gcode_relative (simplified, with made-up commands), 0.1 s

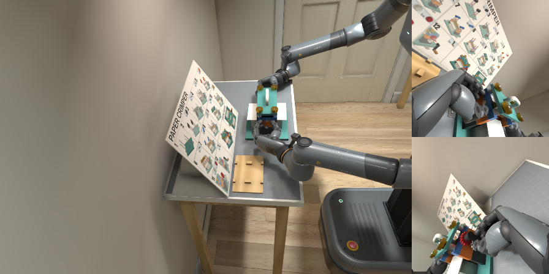R 513 -229 866, 5 100 1, 98 -5 -17, 12, tips 16 31 124, 24 58 125, 6 60 125, -13 40 61. L 524 -20 886, -5 -100 0, -98 5 18, 24, tips 16 -26 123, 25 -67 126, 6 -66 125, -13 -40 66. Base. Camera 566 772 1609, 17 -70 -69, -99 -10 -14

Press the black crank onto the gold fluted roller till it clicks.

T1 G91 G1 X0.0 Y0.0 Z0.0 A0.0 B0.0 C0.0 S20.8
T1 M100 (thumb) 0.0 -4.2 -0.2
T1 M100 (index) 1.0 5.3 -0.2
T1 M100 (middle) 0.0 3.5 -0.2
T2 G91 G1 X0.0 Y0.0 Z0.0 A0.0 B0.0 C0.0 S30.6
T2 M100 (thumb) 1.0 -0.3 0.4
